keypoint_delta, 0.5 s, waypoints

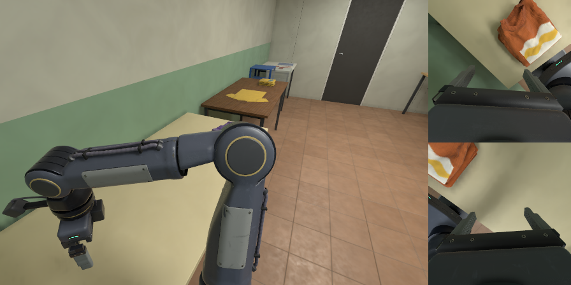R -299 432 268, -16 98 7, -39 -13 91, 110. L -487 432 -108, -16 98 8, 96 14 24, 110. Base. Head -63 31. Camera 713, 0 52 85, 100 0 0

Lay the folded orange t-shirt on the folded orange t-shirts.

done
